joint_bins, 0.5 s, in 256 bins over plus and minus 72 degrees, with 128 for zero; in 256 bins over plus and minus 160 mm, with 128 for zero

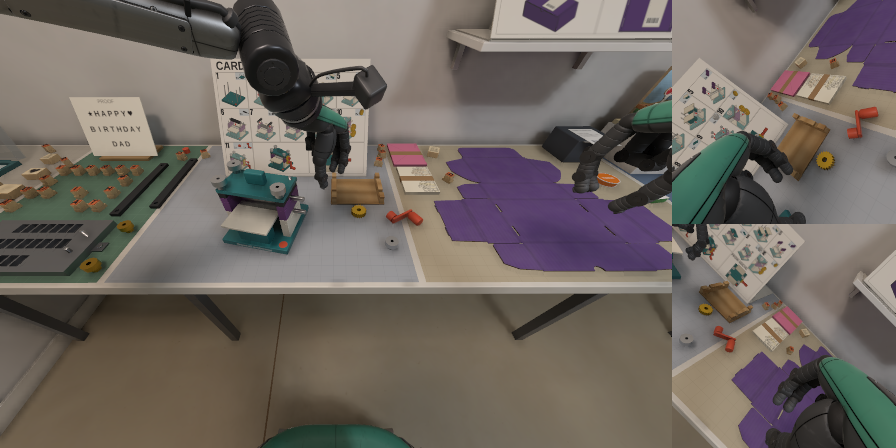R joints 108 99 -64 129 -84 79 -160, 421 -338 214, 0 0 -100, 98 20 0, 24, tips 15 27 125, 23 66 126, 6 67 126, -10 41 66, -21 39 59. L joints 147 28 -122 105 95 -47 51, 550 9 156, -1 1 -100, -90 43 1, 40, tips 16 -19 124, 24 -75 126, 6 -74 126, -10 -40 66, -22 -39 59. Torso joints 151. Base. Head 0 32. Camera 197 0 389, 69 0 -72, 0 -100 0

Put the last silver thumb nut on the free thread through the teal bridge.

128 128 128 128 128 129 128 65 128 128 128 128 128 128 128 128 128 128 128 128 128 128 128 122 97 132 122 114 106 192 108 128 128 128 128 128 128 128 128 128 128 128 128 128 128 128 127 128 128 128 128 128
